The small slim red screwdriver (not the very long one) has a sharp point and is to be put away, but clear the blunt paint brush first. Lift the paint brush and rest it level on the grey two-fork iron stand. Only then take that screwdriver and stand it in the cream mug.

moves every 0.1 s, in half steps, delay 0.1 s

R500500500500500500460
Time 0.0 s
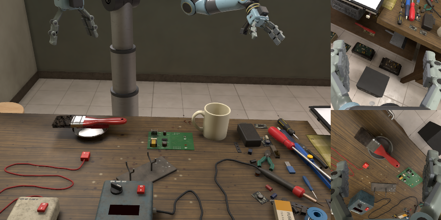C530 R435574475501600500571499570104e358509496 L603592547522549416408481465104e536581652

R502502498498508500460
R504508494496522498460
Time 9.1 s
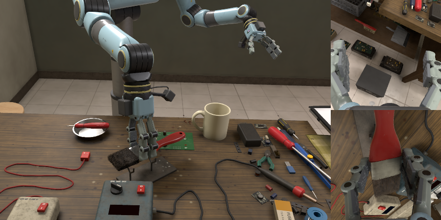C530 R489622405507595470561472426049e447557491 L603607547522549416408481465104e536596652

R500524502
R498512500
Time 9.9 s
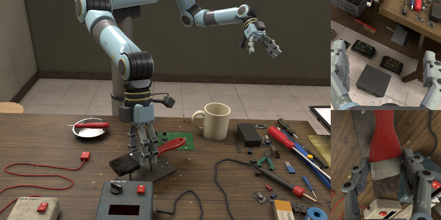C530 R490626405507595470561472426053e448555491 L603607547522549416408481465104e536596652

hold
hold
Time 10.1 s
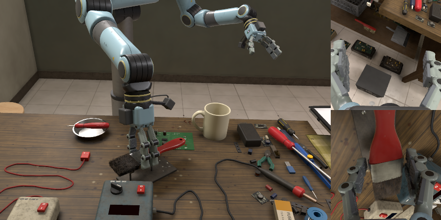C530 R490627405507595470561472426059e448555491 L603607547522549416408481465104e536596652

hold
hold
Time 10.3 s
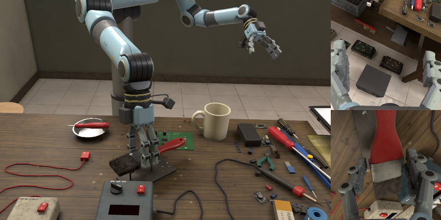C530 R490627405507595470561472426059e448554491 L603607547522549416408481465104e536596652

hold
R498476506
R496452514
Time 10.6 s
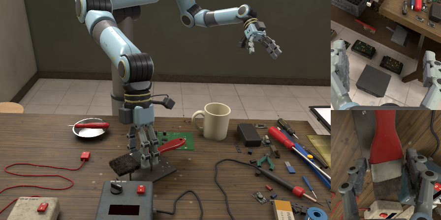C530 R490627405507595470561472426059e448554491 L603607547522549416408481465104e536596652

R488432526500504500500
R478428540500510502500
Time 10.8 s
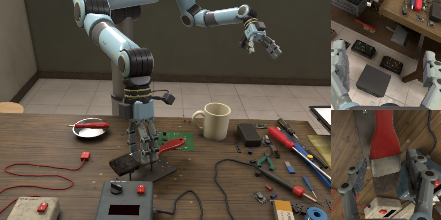C530 R490622406507595470561472426059e446560492 L603607547522549416408481465104e536596652

R459448566502524502500
R439476591502536500500
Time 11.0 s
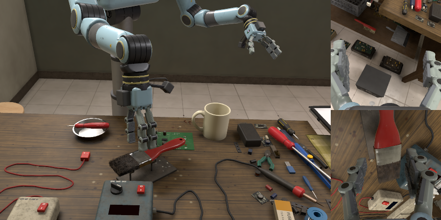C530 R488615410506595470559472424059e442566495 L603607547522549416408481465104e536596652

R427498605504544500500
R425506607502544502500
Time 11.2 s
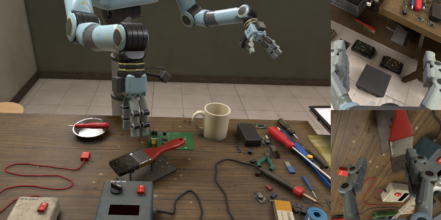C530 R482612419503595469549472418059e435575500 L603607547522549416408481465104e536596652

R427516607502542502500
R427522607502540502500
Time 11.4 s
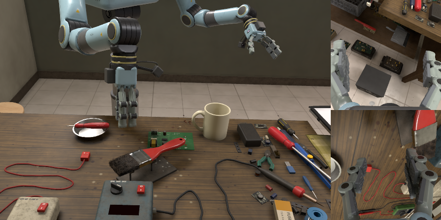C530 R474612429498595470536472411059e427582505 L603607547522549416408481465104e536596652

R427528605502540502500
R431530599500538502500
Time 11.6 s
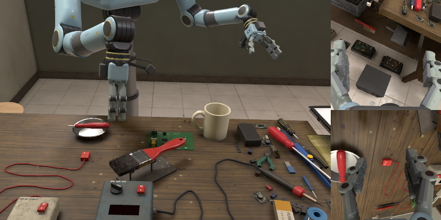C530 R467614440494595470523472407059e419588511 L603607547522549416408481465104e536596652

R441530585500532502500
R453524567500524502500
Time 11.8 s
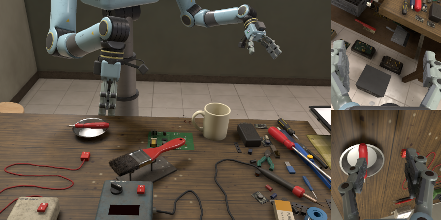C530 R460617450490595471511472405059e411592517 L603607547522549416408481465104e536596652

R472516538502514502500
hold
